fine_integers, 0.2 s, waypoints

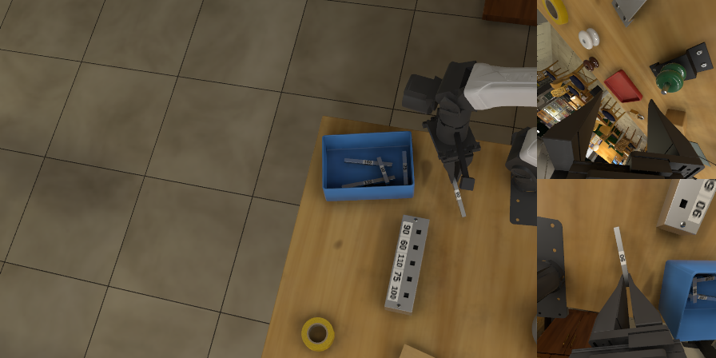R 207 -271 48, 3 20 -98, 93 34 10, 7. L 319 315 108, 59 -16 -79, -42 78 -47, 75. Camera 266 284 1430, 21 -35 -92, -98 -14 -17
20718,-27115,4762,-17268,-24988,-2828,700,31875,31542,10824,-7604,24343,-4670,7500

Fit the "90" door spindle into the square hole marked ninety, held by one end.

21200,-26032,5628,-16547,-26553,-2362,0,31875,31538,10824,-7601,24344,-4671,7500
